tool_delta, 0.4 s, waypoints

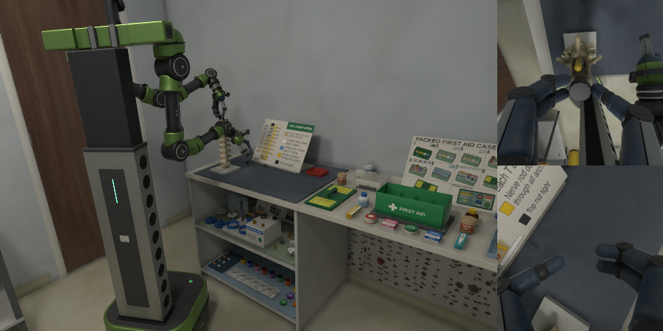R -19 550 1856, 58 81 1, -16 13 -98, 36, tips 0 -27 129, 12 26 130, -12 27 131. L -191 343 1992, -1 100 0, 64 1 -77, 27, tips 0 23 145, 12 -20 146, -12 -22 146. Base. Camera 1507, -2 32 95, 100 6 0

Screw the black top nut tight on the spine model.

R500500500500500500501t500500500i500500500m500500500 L501500500499500389503t500501500i500498500m500499500 B500500500
